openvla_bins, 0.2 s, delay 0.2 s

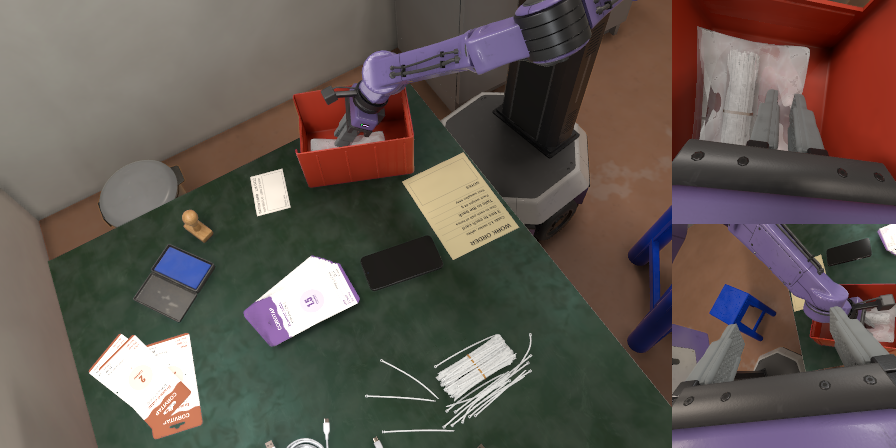R 70 -460 1049, 53 83 18, -85 52 10, 94. L 13 -187 1299, -39 47 79, -4 -87 49, 16. Camera 1068, -14 -49 -86

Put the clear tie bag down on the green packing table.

128 128 128 128 128 128 255 117 127 130 133 133 152 148
